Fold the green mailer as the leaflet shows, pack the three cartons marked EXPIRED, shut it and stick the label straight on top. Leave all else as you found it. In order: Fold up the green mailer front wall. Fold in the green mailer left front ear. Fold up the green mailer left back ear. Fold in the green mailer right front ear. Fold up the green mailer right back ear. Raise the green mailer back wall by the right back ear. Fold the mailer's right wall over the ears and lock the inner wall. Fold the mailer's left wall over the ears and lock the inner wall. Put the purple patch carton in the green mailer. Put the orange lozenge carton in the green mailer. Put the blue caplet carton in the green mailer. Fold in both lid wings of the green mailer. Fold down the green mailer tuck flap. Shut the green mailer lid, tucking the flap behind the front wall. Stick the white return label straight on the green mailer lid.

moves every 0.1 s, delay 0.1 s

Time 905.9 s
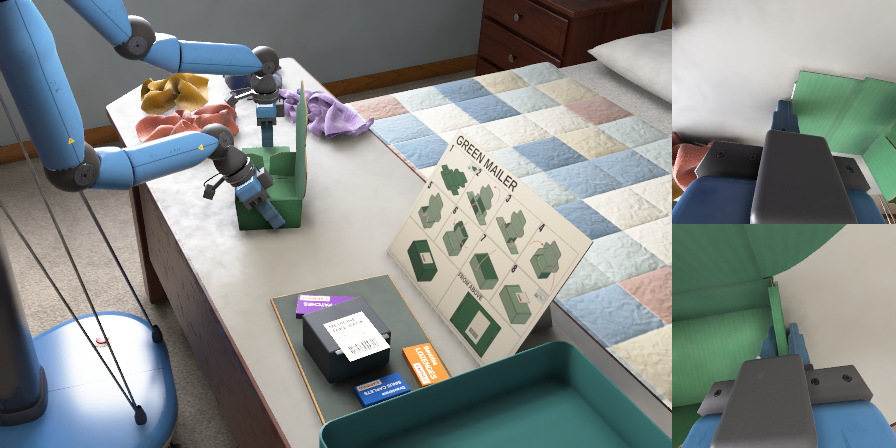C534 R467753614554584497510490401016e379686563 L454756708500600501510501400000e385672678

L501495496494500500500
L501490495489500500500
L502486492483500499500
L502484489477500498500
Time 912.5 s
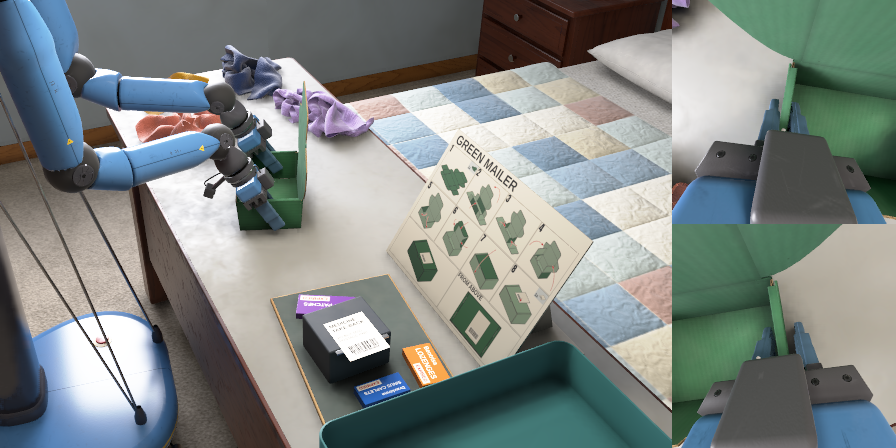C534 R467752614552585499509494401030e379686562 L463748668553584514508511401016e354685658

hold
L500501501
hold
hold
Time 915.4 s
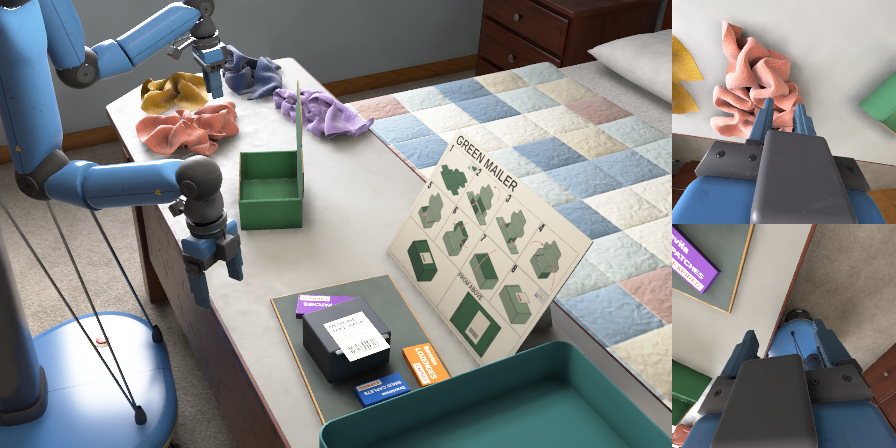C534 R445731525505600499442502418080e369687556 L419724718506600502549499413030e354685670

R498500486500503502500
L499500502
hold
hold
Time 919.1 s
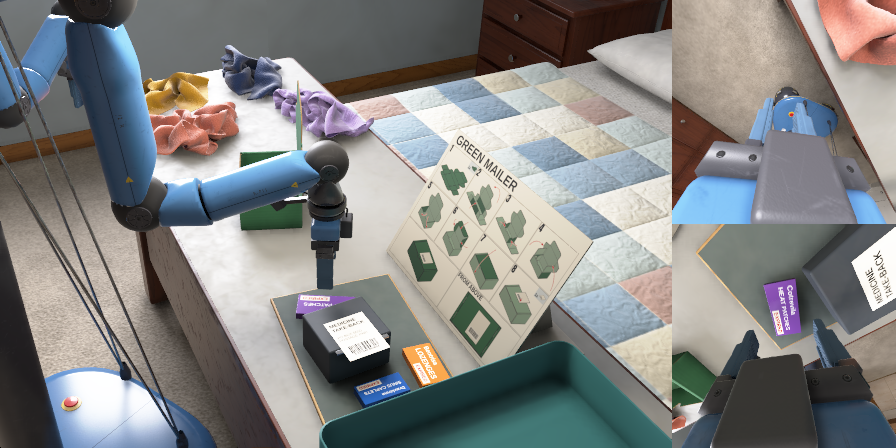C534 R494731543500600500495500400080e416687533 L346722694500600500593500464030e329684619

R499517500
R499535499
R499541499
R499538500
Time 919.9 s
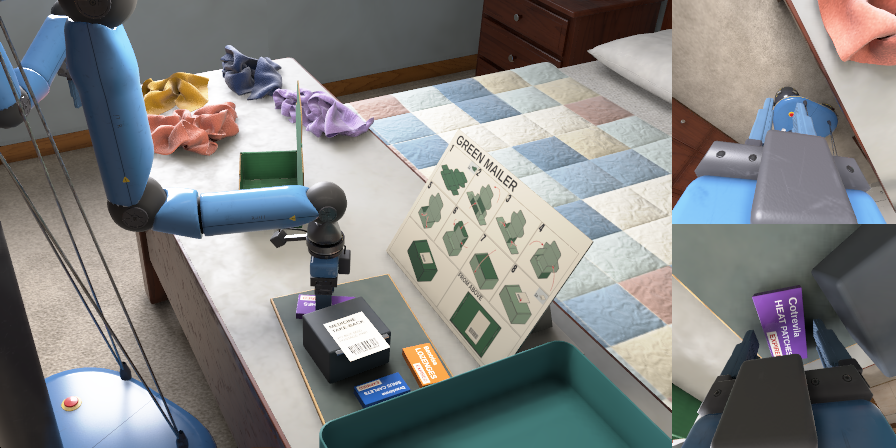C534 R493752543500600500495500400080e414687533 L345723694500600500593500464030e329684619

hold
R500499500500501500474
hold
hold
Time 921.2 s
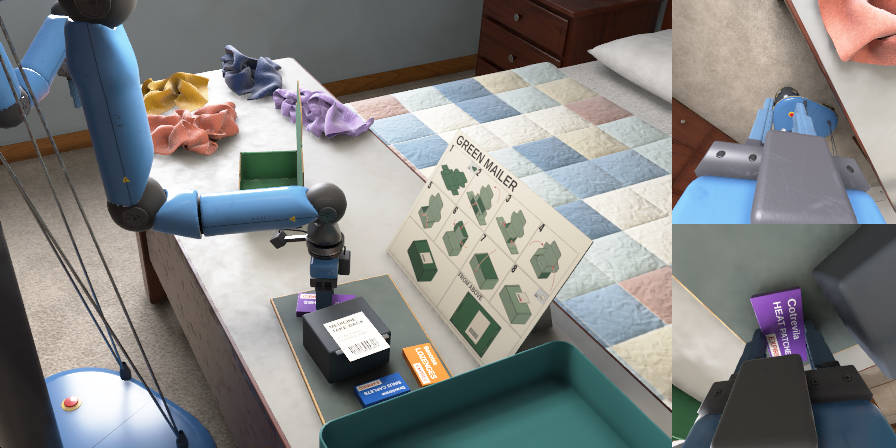C534 R493751543500600500495500400055e414687533 L345723694500600500593500464030e329684619

R493441509
R485447519500499500500
R474465533500498500500
R466483544500498500500
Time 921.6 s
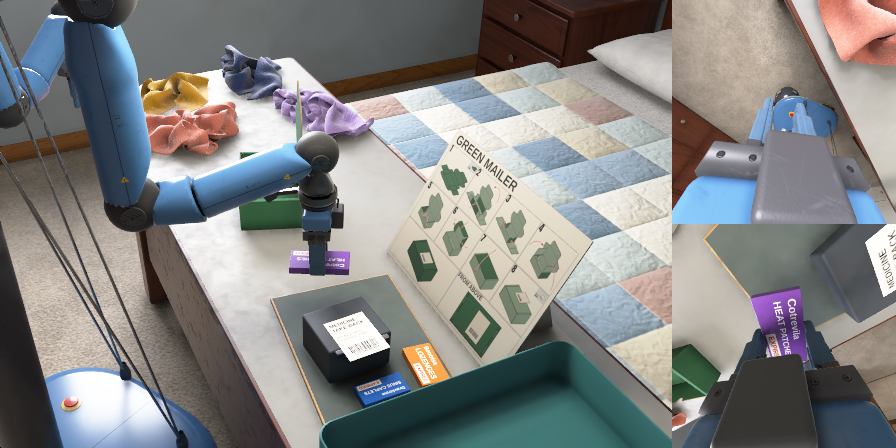C534 R489727549501600500496500400055e413687533 L345723694500600500593500464030e329684619

R462494550500498501500
R461499551500498501500
R464501553500498501500
R468502555501498501500
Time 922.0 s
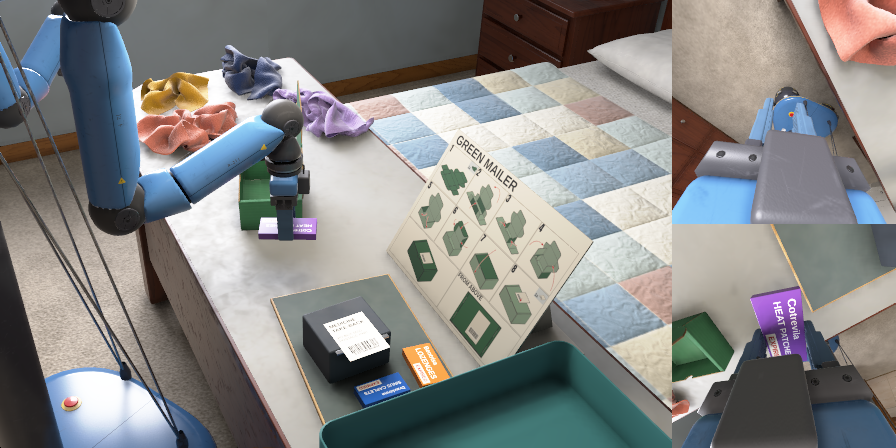C534 R472725571501600499499499400055e407687530 L345723694500600500593500464030e329684619

R476502558501497501500
R483503562
R490504564501498500500
R493505564501497500500
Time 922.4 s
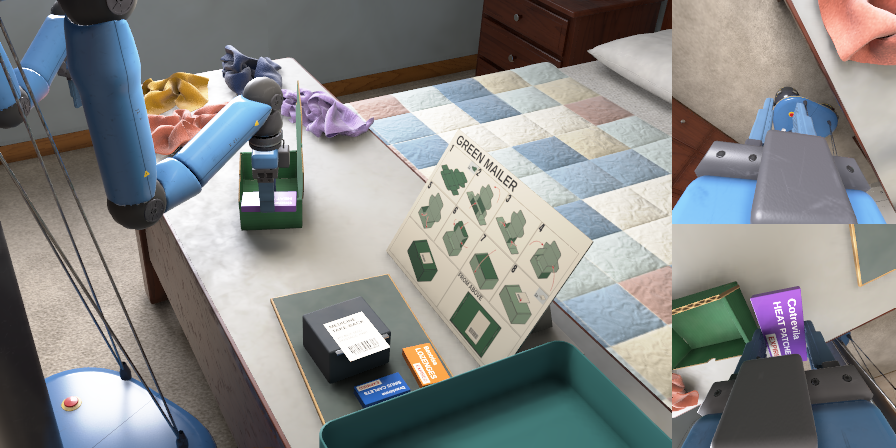C534 R463726597500600499502499400055e414687534 L345723694500600500593500464030e329684619

R494504564
R495504564501498501500
R495504564501497501500
R495504564501497500500
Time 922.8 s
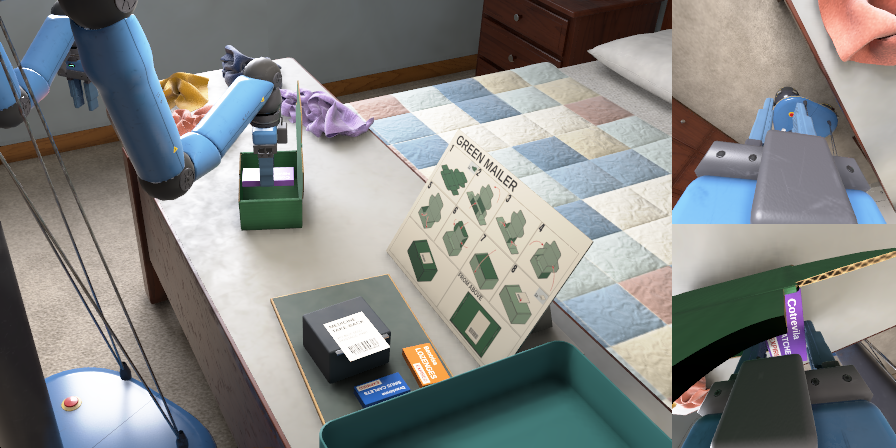C534 R461728625500600499506499400055e423684553 L345723694500600500593500464030e329684619

R495504565
R495504560501498500500
R496502537
R498500513
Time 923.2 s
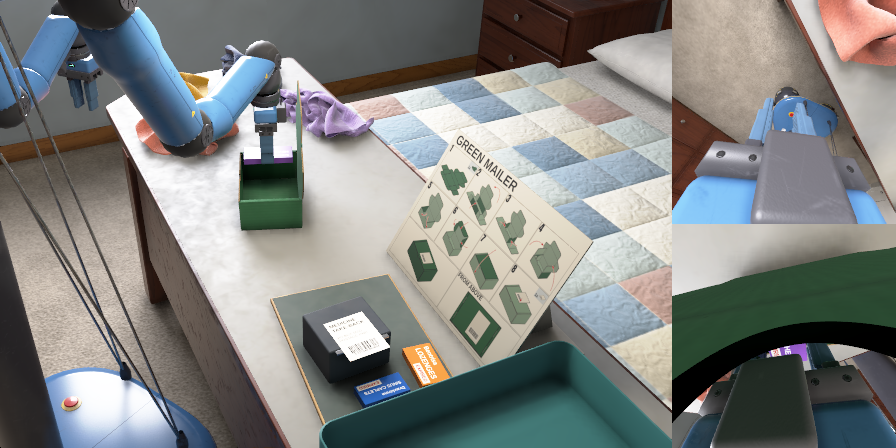C534 R459730650500600499509499400055e429675575 L345723694500600500593500464030e329684619

hold
hold
hold
hold
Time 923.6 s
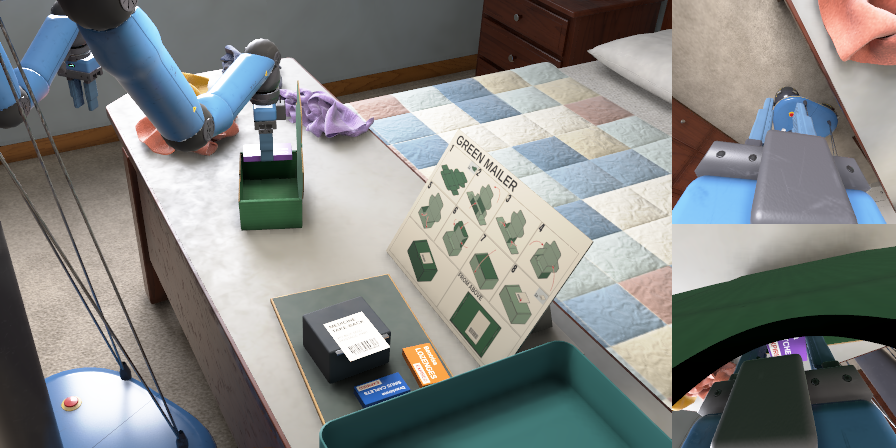C534 R458730652500600500509500400055e429673577 L345722694500600500593500464030e329684619

R501514501
R502528501
R503532500500501500500
R503531500
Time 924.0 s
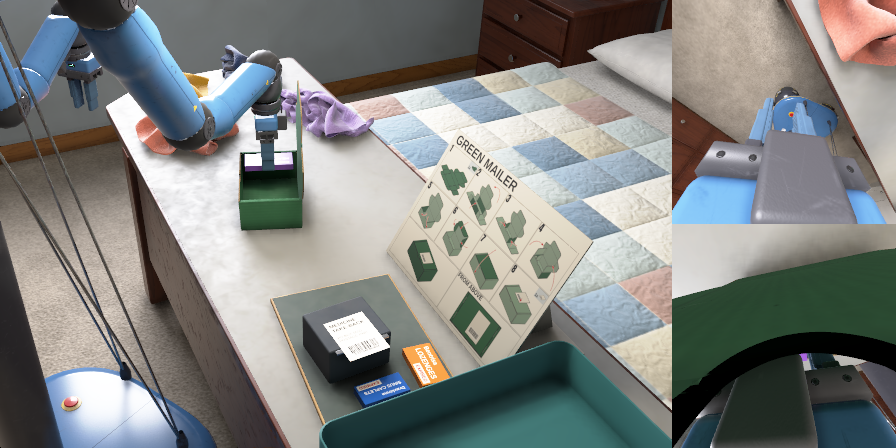C534 R459738652500600500509500400055e430673578 L345723694500600500593500464030e329684619

R502532500
R502531500
R502523500
R501515500500500500513
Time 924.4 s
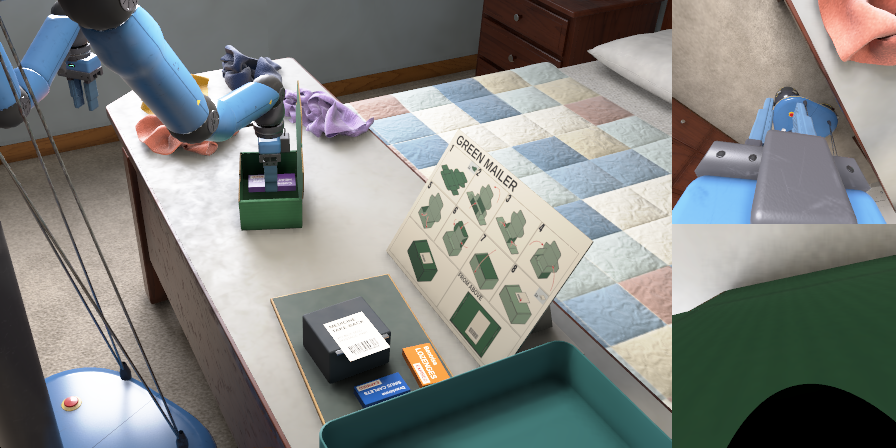C534 R460752652500600500509500400055e431671580 L345723694500600500593500464030e329684619

R500507500
hold
hold
hold
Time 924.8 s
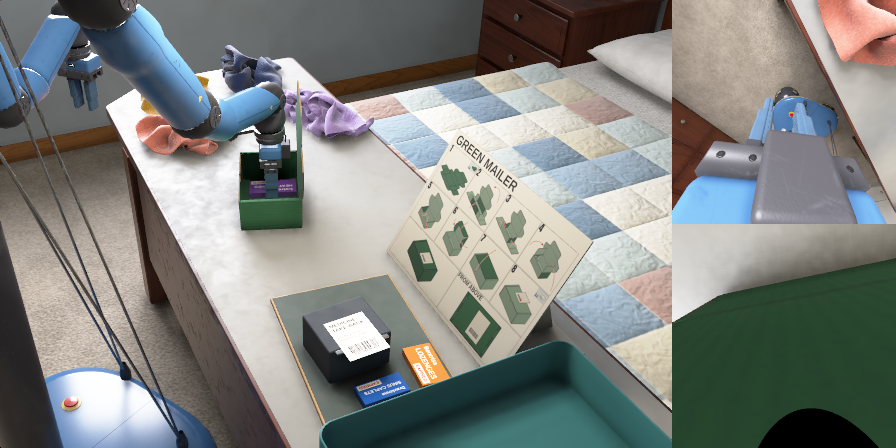C534 R460755652500600500509500400068e432669582 L345723694500600500593500464030e329684619

R500500500
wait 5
R499499499
hold
hold
hold
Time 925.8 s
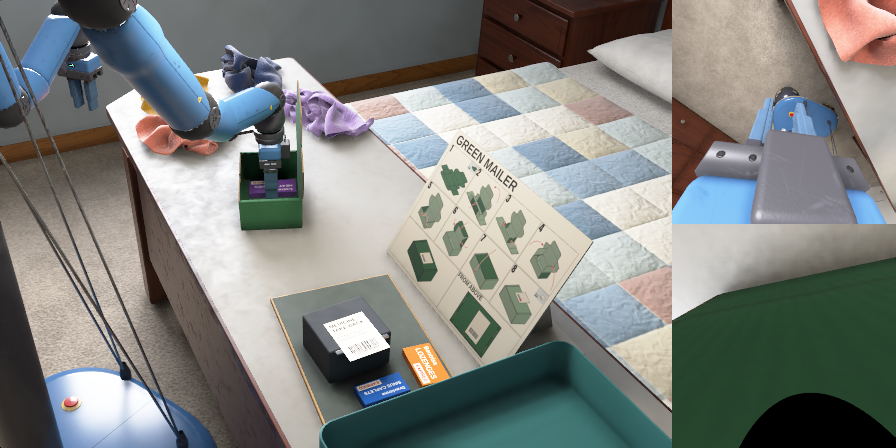C534 R460755652500600500509500400068e432670582 L345723694500600500593500464030e329684619

R500473500
R500447499500500500503
R500439491500503500500
R499443479500506500500
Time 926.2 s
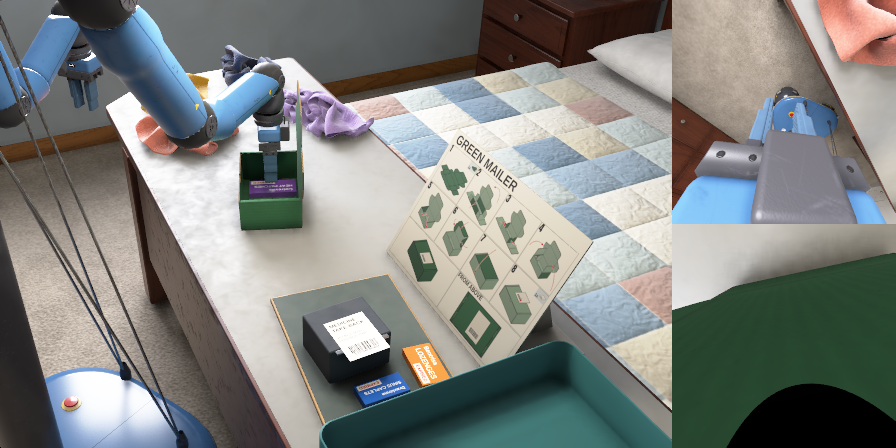C534 R460743652500600500509500400068e430672578 L345723694500600500593500464030e329684619

R499460461500510500500
R499479445499513500500
R499492437499514500500
R499498434499514500500
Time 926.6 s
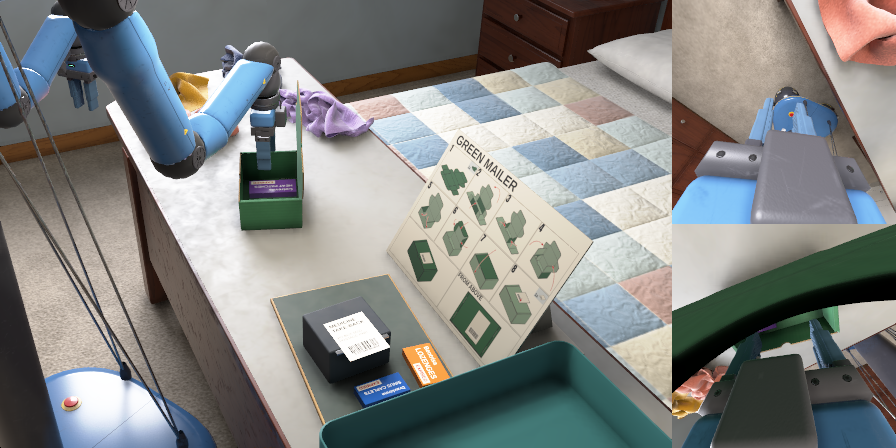C534 R460725636500600501495501400071e426680564 L345723694500600500593500464030e329684619

R499500433499514501500
R500500434499514501500
R506501435499515500500
R514501436499515500500
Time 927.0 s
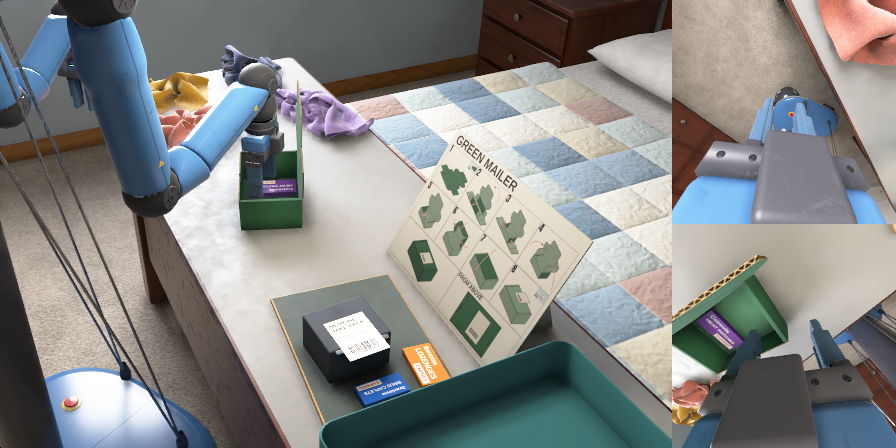C534 R460725604500600501471501404071e418686542 L345723694500600500593500464030e329684619

R524501440499514500500
R533502445499514500500
R539503448499514500500
R543502450499514500500
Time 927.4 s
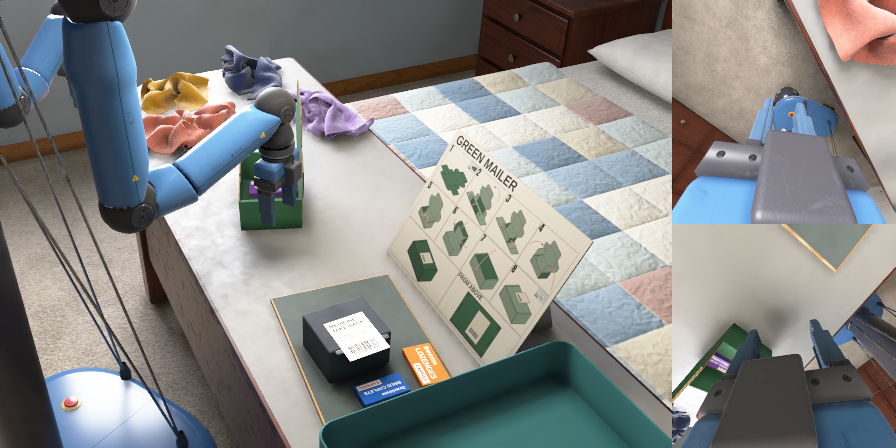C534 R470725582500600501454500411071e411687532 L345723694500600500593500464030e329684619

R544502450499515499500
R543502450499515499500
R543502450499514500500
R544502450499514500500
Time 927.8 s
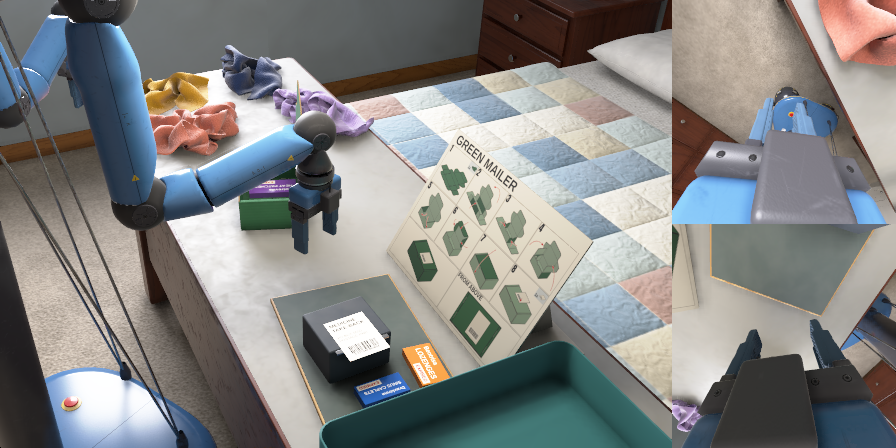C534 R491726558500600501433500425071e415687534 L345723694500600500593500464030e329684619

R544502450499514499500
R544502450499514499500
R543502450499515500500
R543501450499515500500
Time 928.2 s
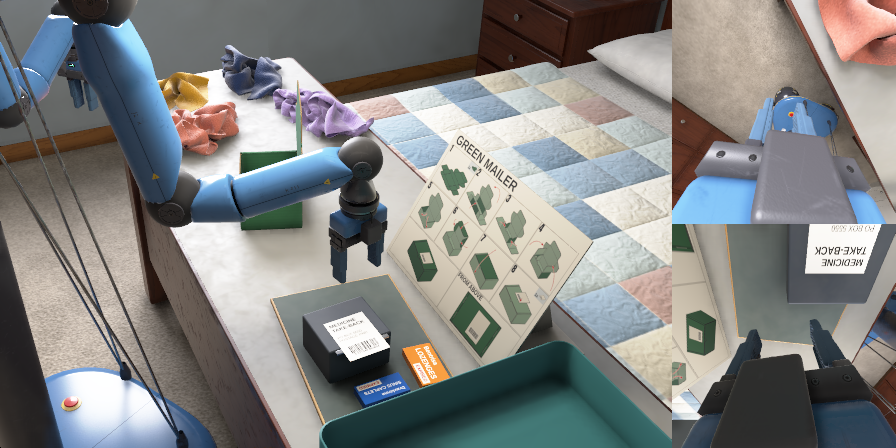C534 R510727536500600501419500441071e430685534 L345723694500600500593500464030e329684619

R544501450499514499500
R543501450499514499500
R543501450499514499500
R542501452500514500500
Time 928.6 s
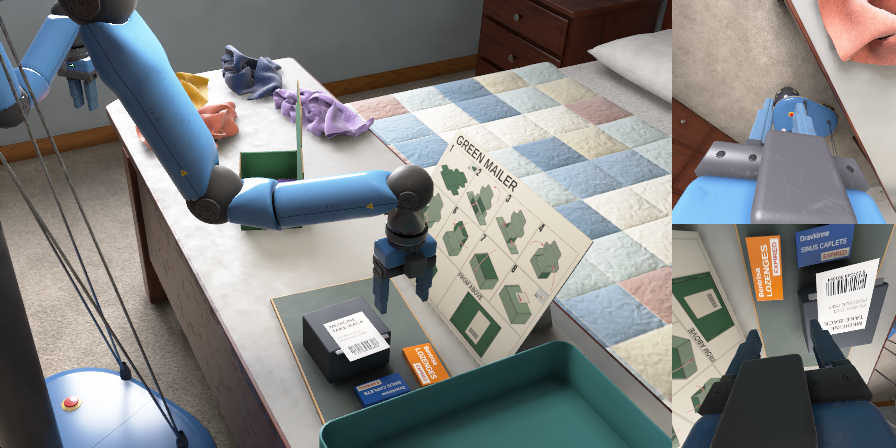C534 R529728515500600500408500460071e448679528 L345723694500600500593500464030e329684619

R527501469500509500500
R509500488
hold
hold
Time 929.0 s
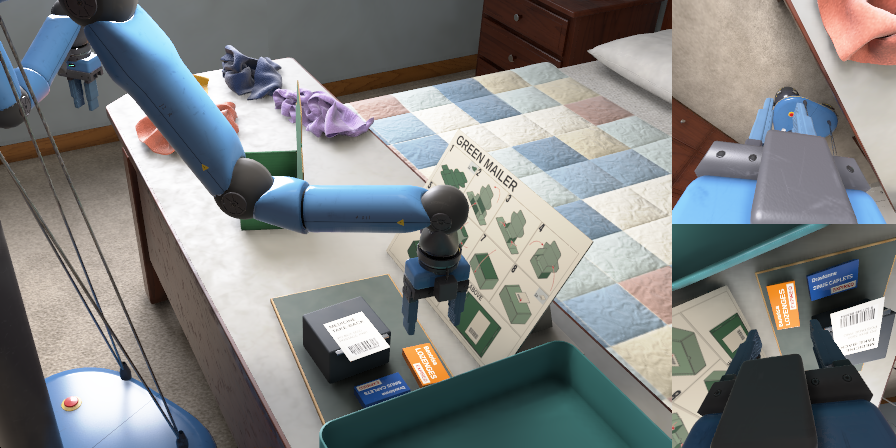C534 R538728504499600500405499470071e460672522 L346722694500600500593500464030e329684619

R500499500
hold
hold
R501501500
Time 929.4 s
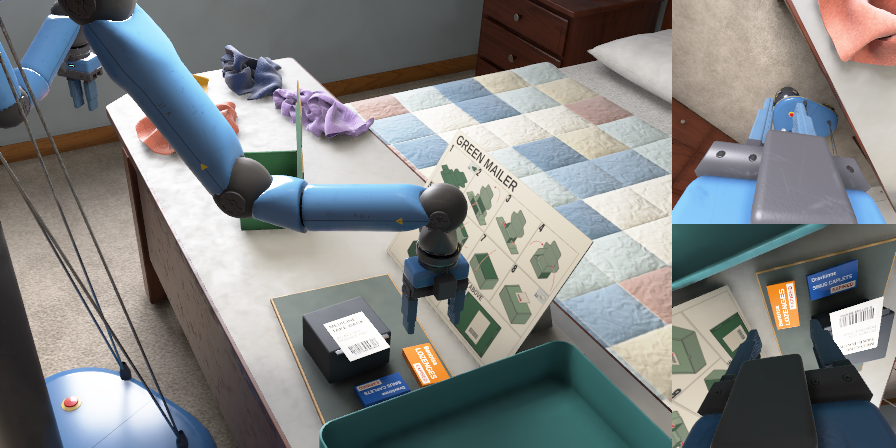C534 R538728504500600500405500470071e460672522 L345723694500600500593500464030e329684619

hold
hold
hold
R500514499500500500497
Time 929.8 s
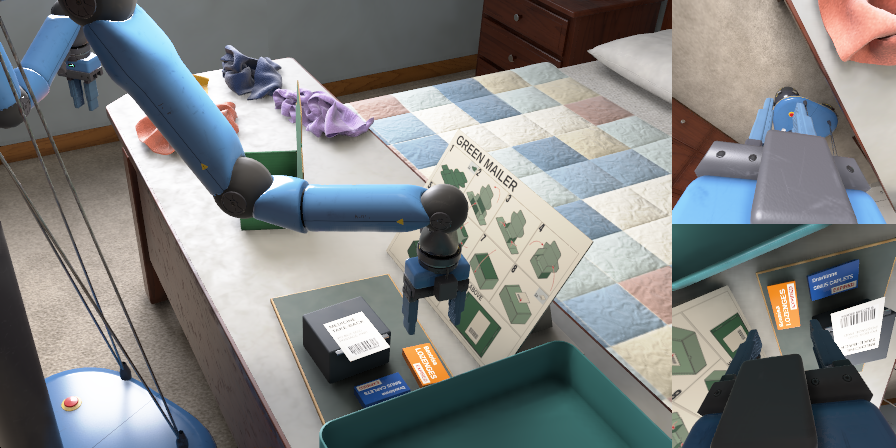C534 R538728504500600500405500470071e460672522 L345723694500600500593500464030e329684619

R499528499
R499533499
R500532499500500499500
R499531499
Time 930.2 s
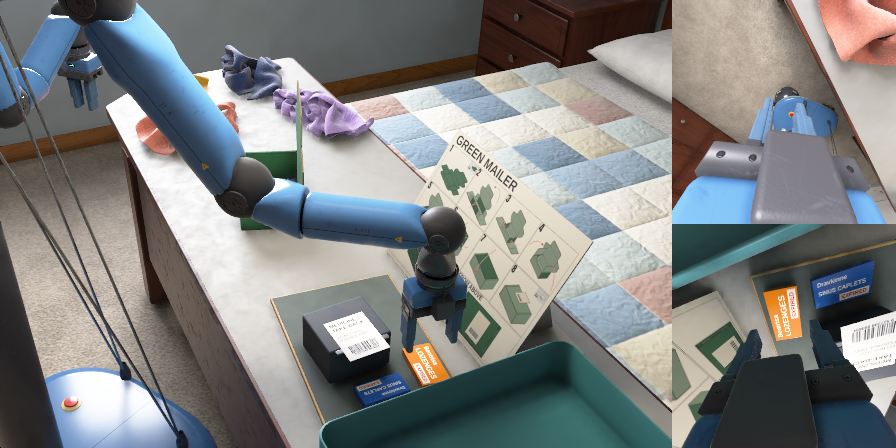C534 R538740504499600500405499470068e461672521 L345723694500600500593500464030e329684619

R499529500
R499523500
R500515500
R500507500
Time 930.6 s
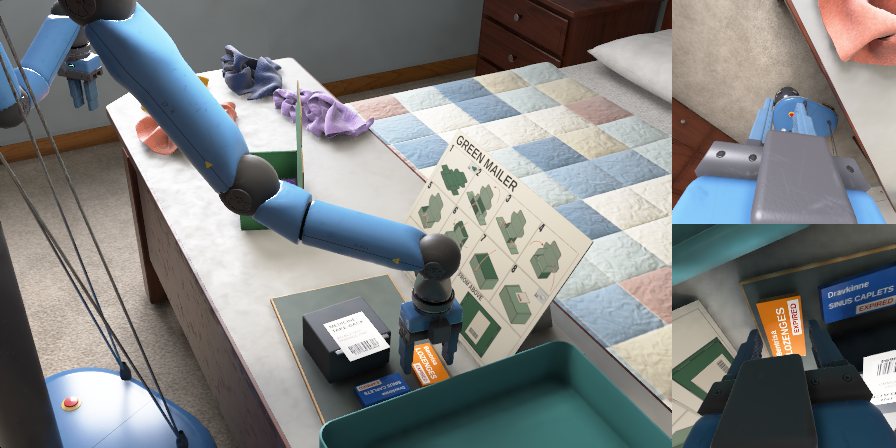C534 R538752504500600500405500470068e463670521 L345723694500600500593500464030e329684619

hold
hold
R499499500500501500481
hold
hold
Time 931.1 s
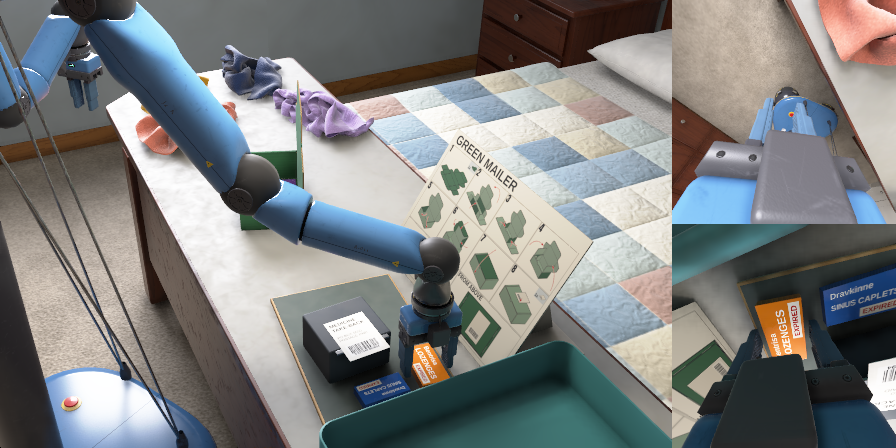C534 R538753504500600500405500470068e463670521 L345723694500600500593500464030e329684619

hold
hold
hold
hold
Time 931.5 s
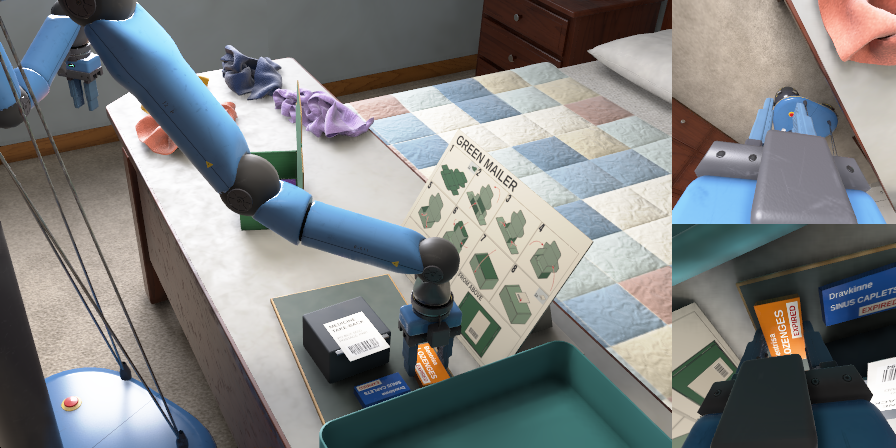C534 R538753504500600500404500470051e463670521 L345723694500600500593500464030e329684619

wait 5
R500473500
R499447501500499500500
R493441507500496500500
R485447516500493500500
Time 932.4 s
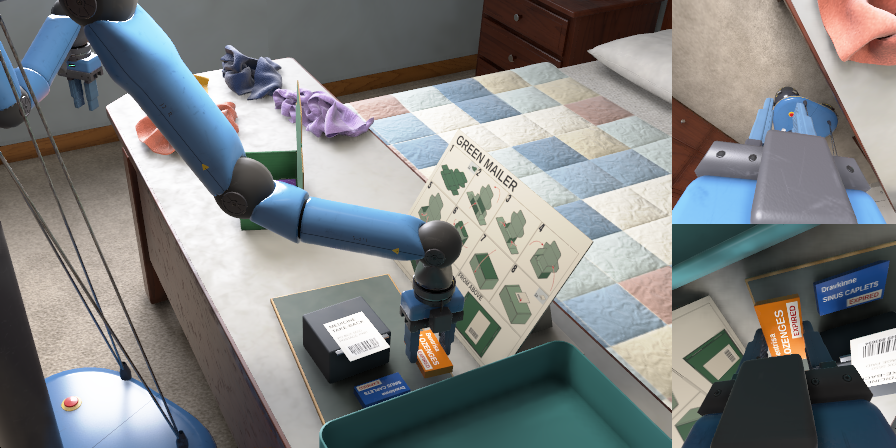C534 R538742504500600500405500470051e460672522 L346723694500600500593500464030e329684619

R474464530500489500500
R465481541500486501500
R460493545500485501500
R459498546500484501500
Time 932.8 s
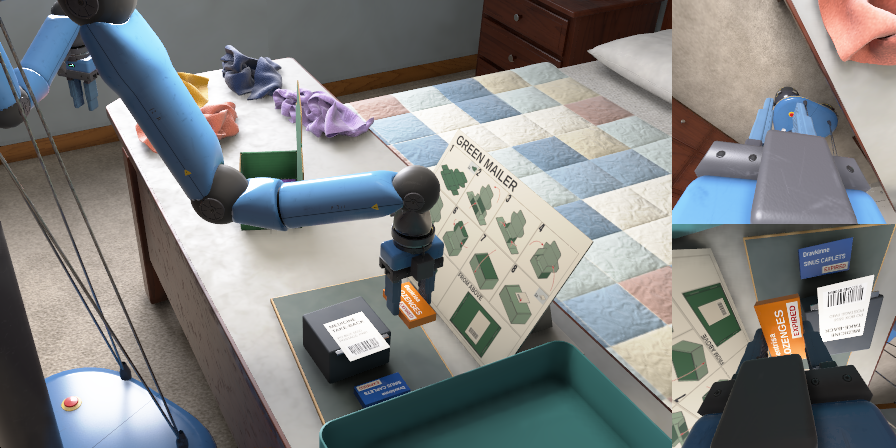C534 R527725516501600500411501455051e448679527 L345723694500600500593500464030e329684619

R458500547500484501500
R458500547500485500500
R458501547501485500500
R458501547501485501500
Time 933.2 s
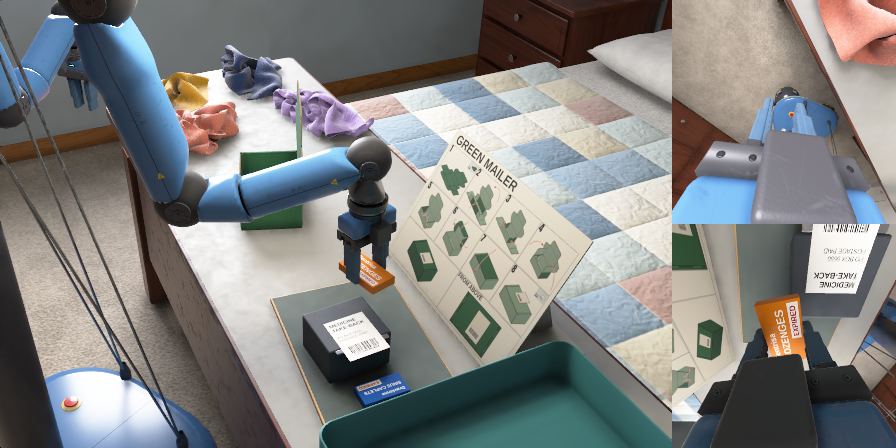C534 R509725536501600499423500436051e431685533 L345723694500600500593500464030e329684619

R459500547500485501500
R459500547500484500500
R458500546501484500500
R458500546501485500500
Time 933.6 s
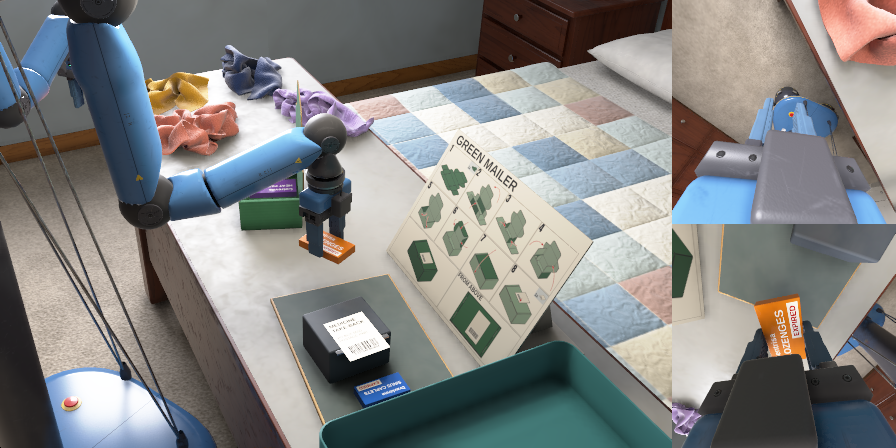C534 R491725557501600499441500420051e417687534 L345723694500600500593500464030e329684619

R458500547501485501500
R459500547501485501500
R461500548500485501500
R464501550500484501500
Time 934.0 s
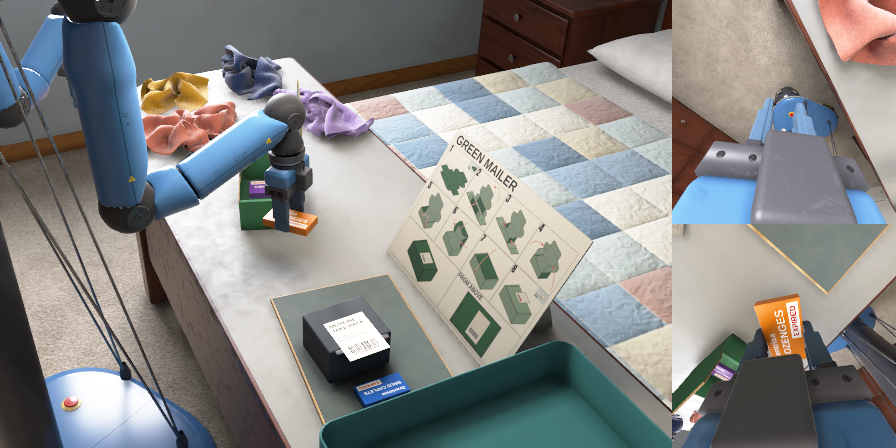C534 R473725577501600500460500408051e410687531 L345723694500600500593500464030e329684619

R472503554501484501500
R481505558501485501500
R492506561500485501500
R500507562501485501500
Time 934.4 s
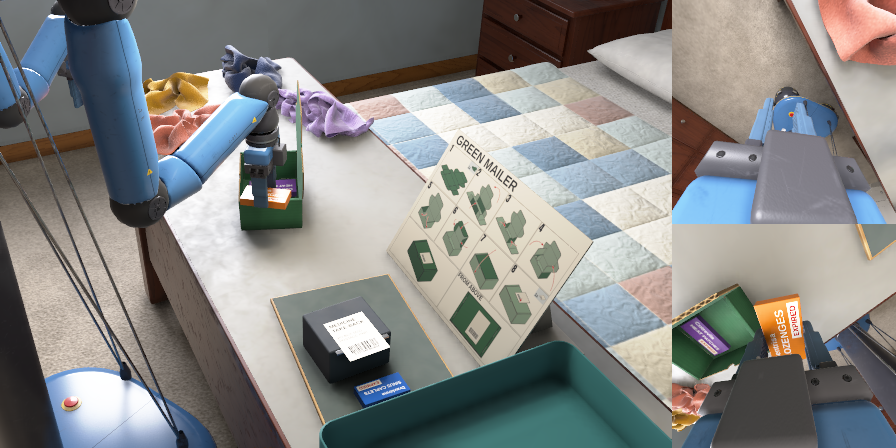C534 R461726600501600500483500401051e415687537 L345723694500600500593500464030e329684619

R503508563501485500500
R504507558501486500500
R502503536501491500500
hold
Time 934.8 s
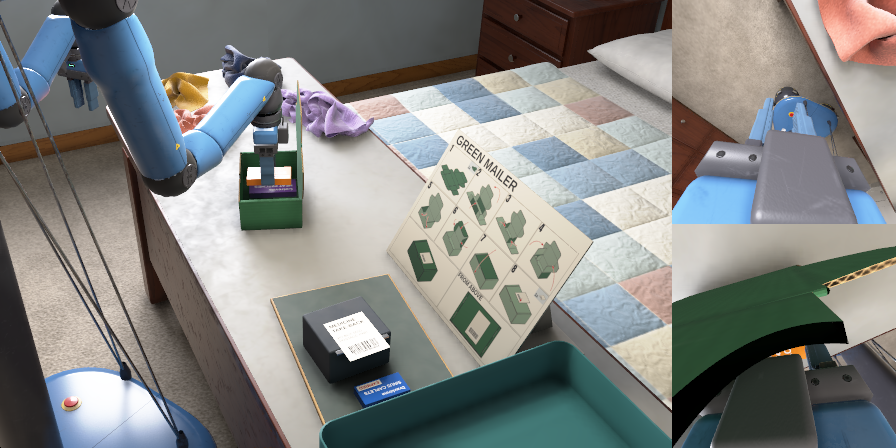C534 R462730627500600500505500400051e425683557 L345723694500600500593500464030e329684619

R500500501501499500500
hold
hold
R500514501
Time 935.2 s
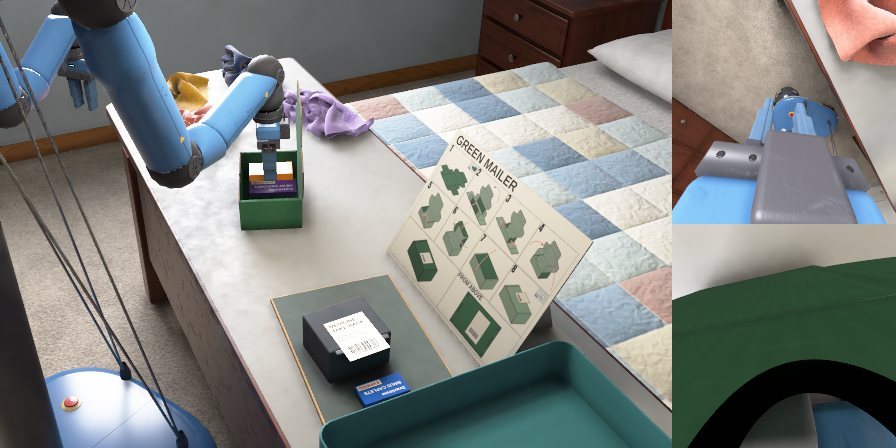C534 R462730630500600500508500400051e426682559 L345723694500600500593500464030e329684619

R500528501
R499532500
R499532500
R500532500
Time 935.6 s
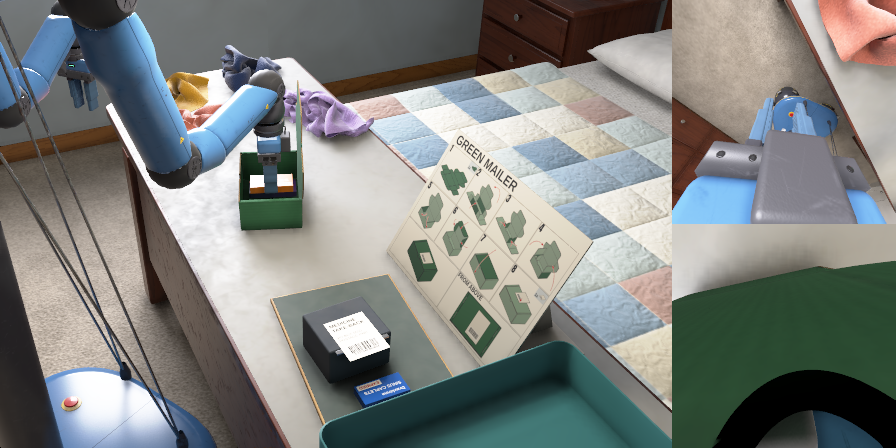C534 R462740630500600500508500400051e425682559 L345723694500600500593500464030e329684619

R500530500
R500523500
R500515500500500500513
R500507500
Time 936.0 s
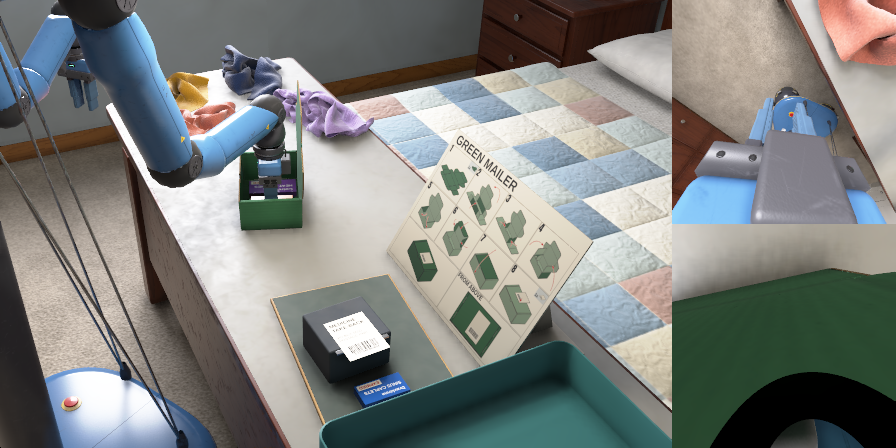C534 R462753630500600500508500400051e426682560 L345723694500600500593500464030e329684619

hold
hold
hold
hold
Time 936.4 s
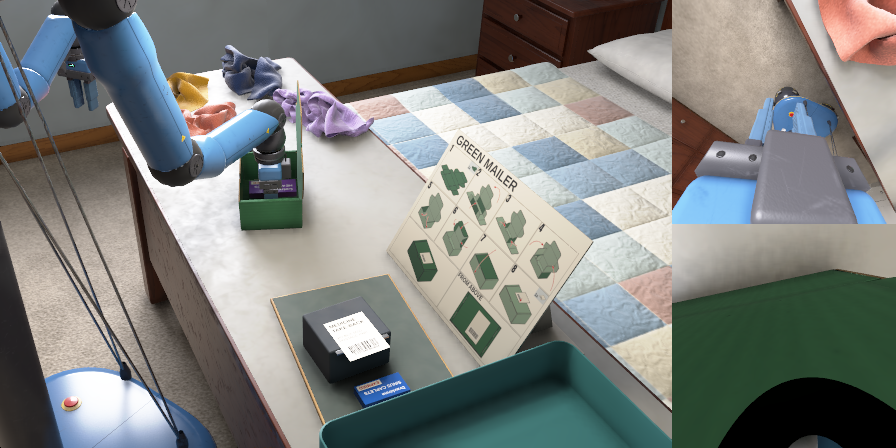C534 R462755630500600500508500400064e426681560 L345723694500600500593500464030e329684619

hold
hold
R500472500
R500444500500500500530
R499435497500503500500
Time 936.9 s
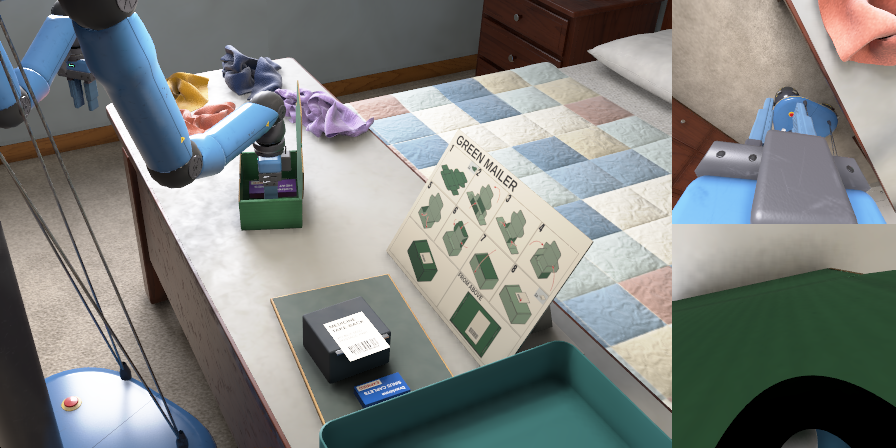C534 R462746630500600500508500400064e426682559 L345723694500600500593500464030e329684619

R499441490500506500500
R498461469500509500500
R496483447499513500500
R495495436499514501500
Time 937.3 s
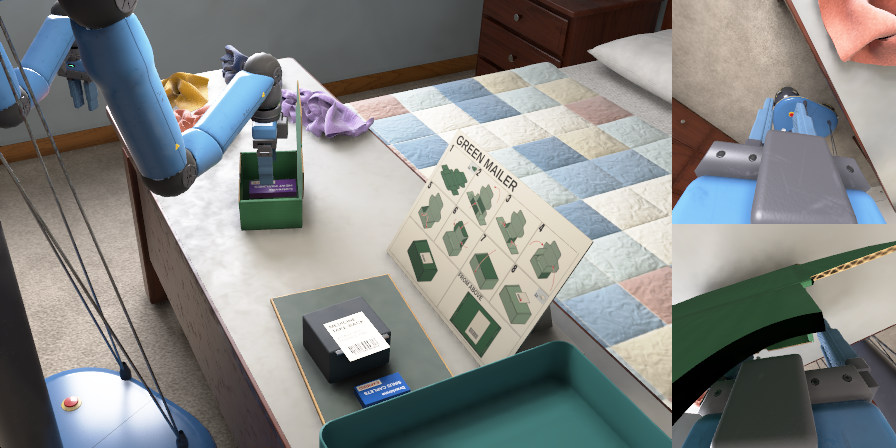C534 R461726624501600501500501400089e424683554 L345723694500600500593500464030e329684619

R496498435500514501500
R502500435499515500500
R510501437499515500500
R520502440499514500500
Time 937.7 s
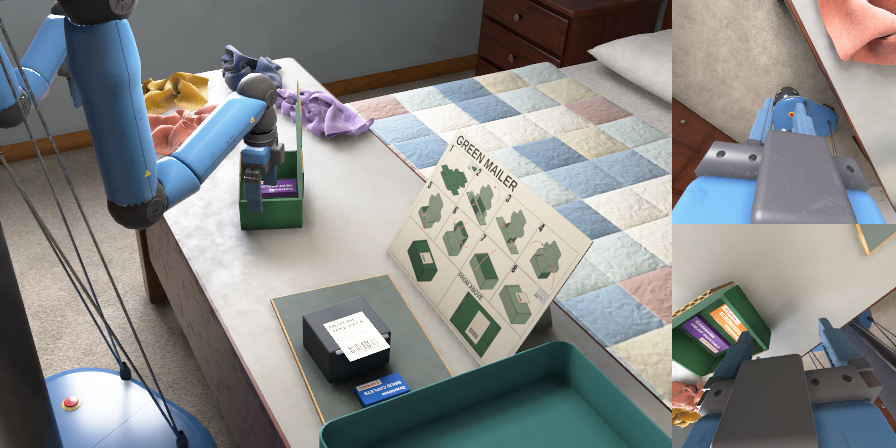C534 R461725593500600501476501403094e414687535 L345722694500600500593500464030e329684619

R528502442499514500500
R532502443499514500500
R532502443499514500500
R532502442499514499500
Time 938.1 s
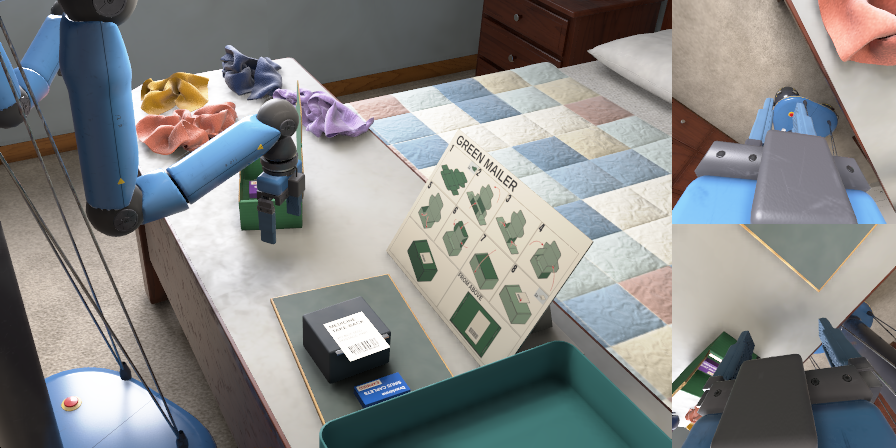C534 R472725571500600501458501409094e406687529 L345723694500600500593500464030e329684619

R532502442499515499500
R531502443499515500500
R531502443499514500500
R532502442499514499500
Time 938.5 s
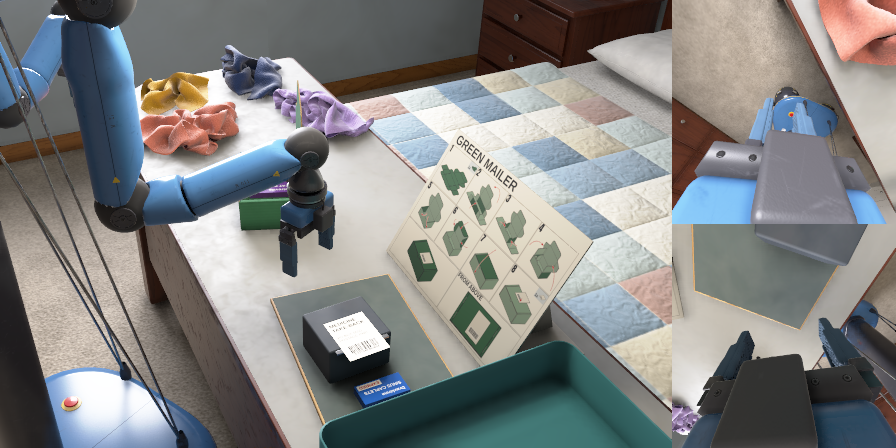C534 R487726543500600501437501422094e409687532 L345723694500600500593500464030e329684619

R532502442498514499500
R532501442498514500500
R532501442499514500500
R532501442499515500500
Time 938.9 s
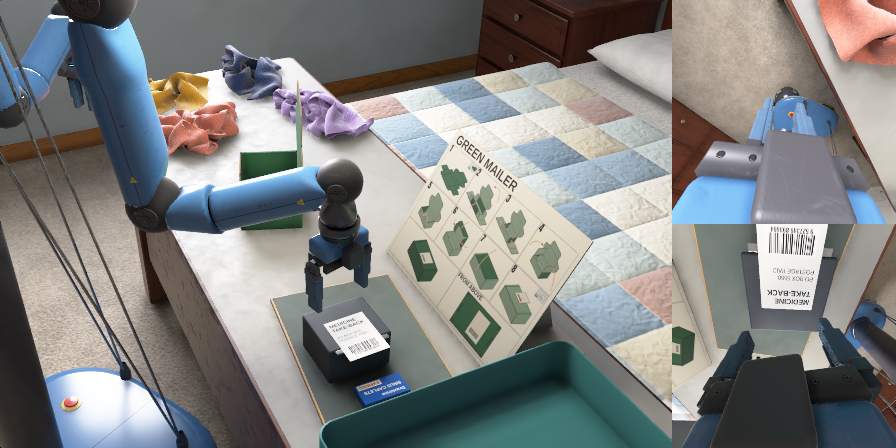C534 R501727518500600500422500437094e422686531 L345723694500600500593500464030e329684619

R532502442499515500500
R532502442499514499500
R529501446499513499500
R518500466499508500500
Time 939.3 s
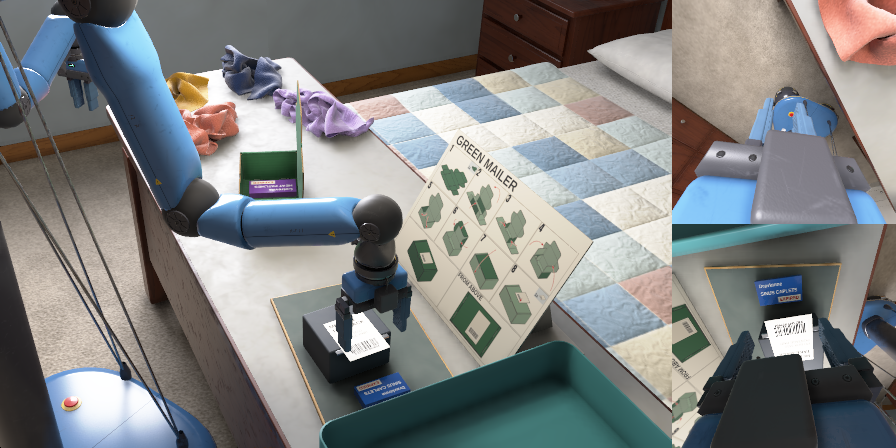C534 R515728493500600500411500455094e439682523 L345723694500600500593500464030e329684619

R506499488500503500500
hold
hold
hold
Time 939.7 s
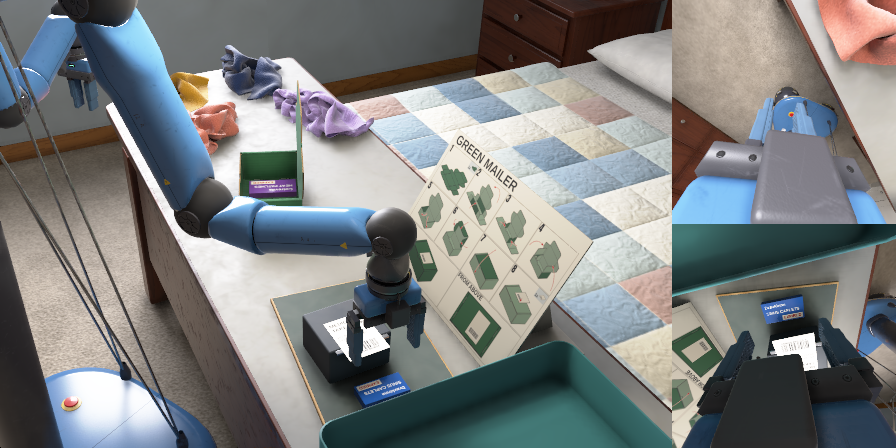C534 R518728487500600500408500460094e445680519 L345723694500600500593500464030e329684619

hold
R501515499
R501529499499499500500
R501533500
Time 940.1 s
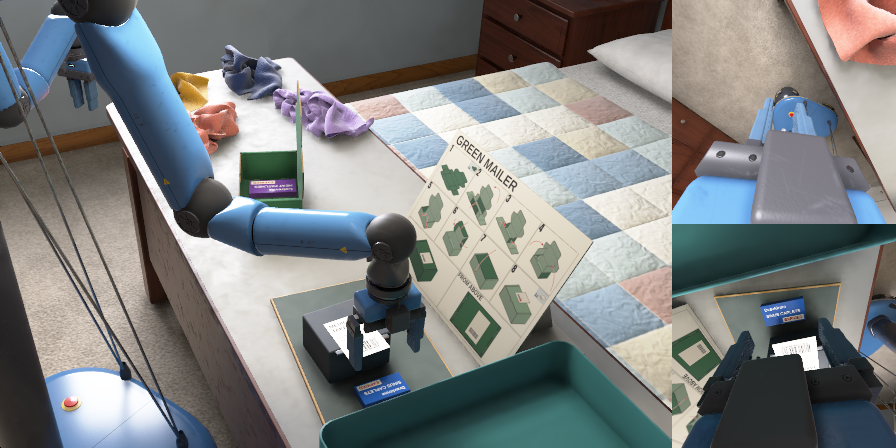C534 R518733487500600500409500459094e445680519 L345723694500600500593500464030e329684619

R501532500
R501532500
R501531499
R500524499
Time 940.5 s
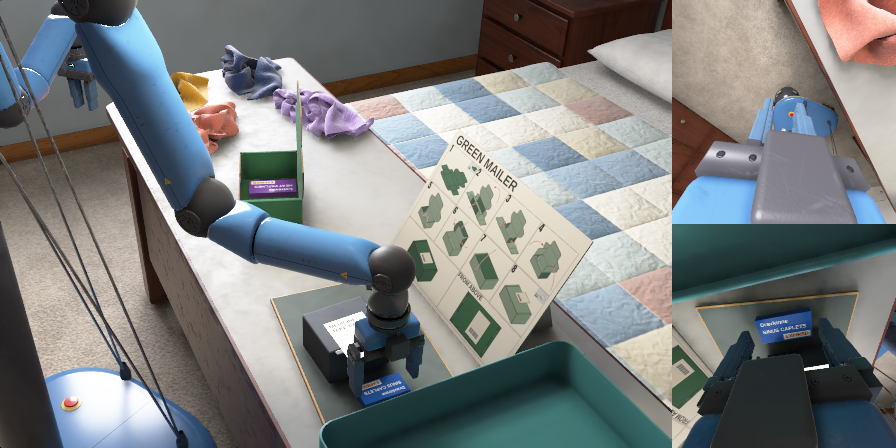C534 R518747487500600499409500459094e445679519 L345723694500600500593500464030e329684619

R500515500
R500507500
hold
hold
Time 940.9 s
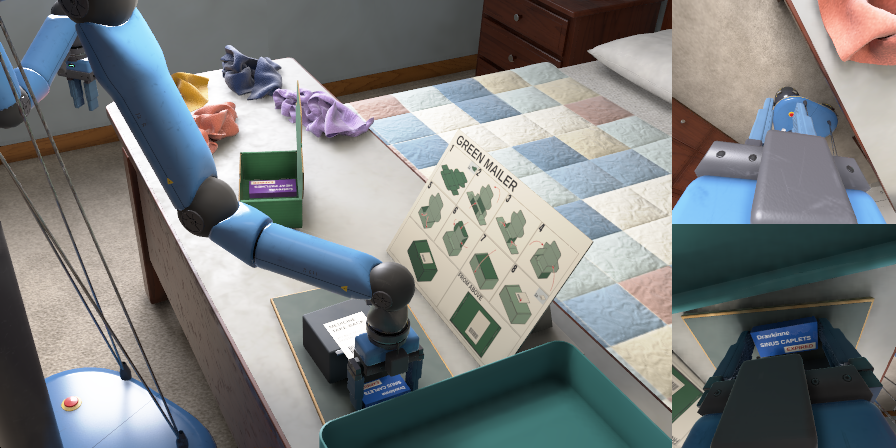C534 R518753487500600499409500459094e446679518 L345723694500600500593500464030e329684619

R499500500500500500488
hold
hold
hold
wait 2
